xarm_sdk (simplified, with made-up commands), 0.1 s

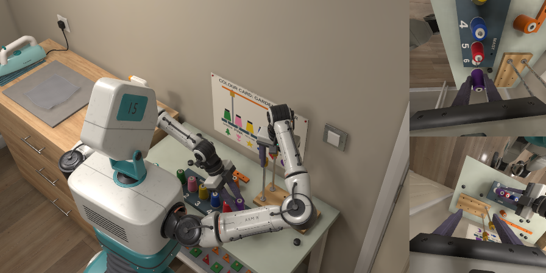R 441 -310 327, 8 1 -100, -14 99 0, 90. L 367 -196 126, 2 -50 -86, 100 4 0, 35. Base. Camera -547 -761 1554, 57 43 -70, 56 -83 -6
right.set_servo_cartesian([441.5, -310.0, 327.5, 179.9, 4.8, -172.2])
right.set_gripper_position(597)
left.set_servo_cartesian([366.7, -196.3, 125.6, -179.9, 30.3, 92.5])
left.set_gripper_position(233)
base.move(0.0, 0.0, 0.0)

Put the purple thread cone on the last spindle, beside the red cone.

right.set_servo_cartesian([441.7, -309.8, 327.1, 179.9, 4.8, -172.1])
left.set_servo_cartesian([366.7, -196.3, 93.6, -180.0, 30.3, 92.5])
left.set_gripper_position(169)
